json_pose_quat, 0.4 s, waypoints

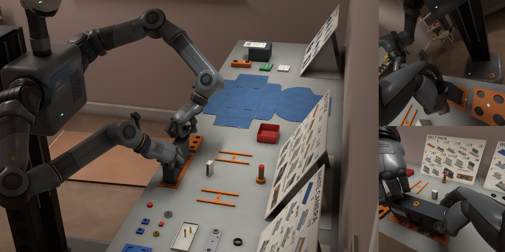R 510 -93 920, 2 51 -86, 100 -2 1, 34, tips 17 21 124, 26 71 124, 6 71 124, -14 43 56. L 516 50 936, 0 0 -100, 71 70 0, 18, tips 17 -22 107, 26 -70 109, 6 -44 75, -13 -40 66. Base. Camera 929 -1412 1789, -23 85 -47, 97 24 -3
{"right": {"position": [0.510, -0.093, 0.920], "rotation": [0.181, -0.690, -0.674, -0.190], "gripper": 0.034, "thumb": [0.017, 0.021, 0.124], "index": [0.026, 0.071, 0.124], "middle": [0.006, 0.071, 0.124], "ring": [-0.014, 0.043, 0.056]}, "left": {"position": [0.516, 0.050, 0.936], "rotation": [0.001, 0.385, 0.923, -0.001], "gripper": 0.018, "thumb": [0.017, -0.022, 0.107], "index": [0.026, -0.070, 0.109], "middle": [0.006, -0.044, 0.075], "ring": [-0.013, -0.040, 0.066]}, "base": [0.000, 0.000, 0.000]}

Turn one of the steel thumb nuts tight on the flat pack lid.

{"right": {"position": [0.511, -0.093, 0.918], "rotation": [0.181, -0.691, -0.674, -0.188], "gripper": 0.019, "thumb": [0.019, 0.053, 0.114], "index": [0.025, 0.054, 0.120], "middle": [0.006, 0.055, 0.119], "ring": [-0.013, 0.042, 0.057]}, "left": {"position": [0.518, 0.053, 0.936], "rotation": [0.004, 0.055, 0.998, -0.003], "middle": [0.006, -0.044, 0.074]}}
